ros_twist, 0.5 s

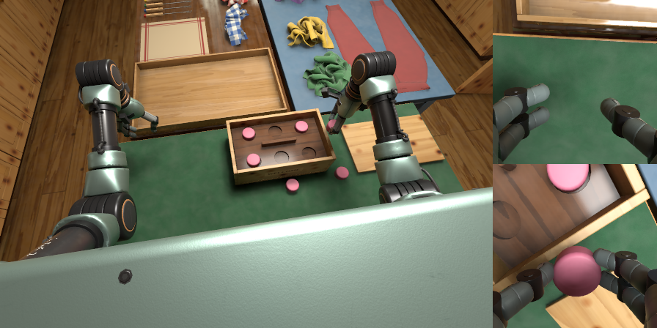R 494 -357 141, 2 3 -100, 87 -49 0, 35, tips 0 -26 145, 12 24 147, -12 28 147. L 564 257 144, 4 0 -100, 1 -100 0, 46, tips 0 32 146, 12 -31 147, -12 -31 146. Base. Camera 114 -10 769, 41 -6 -91, -15 -99 0

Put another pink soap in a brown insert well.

right_twist: {linear: {x: 0.032, y: 0.096, z: 0.002}, angular: {x: 0.00, y: 0.01, z: -0.61}}
right_gripper: {position: 0.021}
right_thumb: {thumb_x: 0.000, thumb_y: 0.000, thumb_z: 0.000}
right_index: {index_x: 0.000, index_y: 0.000, index_z: 0.000}
right_middle: {middle_x: 0.000, middle_y: 0.000, middle_z: 0.000}
left_twist: {linear: {x: 0.000, y: 0.001, z: 0.000}, angular: {x: 0.00, y: 0.00, z: 0.00}}
left_gripper: {position: 0.046}
left_thumb: {thumb_x: 0.000, thumb_y: 0.000, thumb_z: 0.000}
left_index: {index_x: 0.000, index_y: 0.000, index_z: 0.000}
left_middle: {middle_x: 0.000, middle_y: 0.000, middle_z: 0.000}
cmd_vel: {linear: {x: 0.000, y: 0.000}, angular: {z: 0.000}}
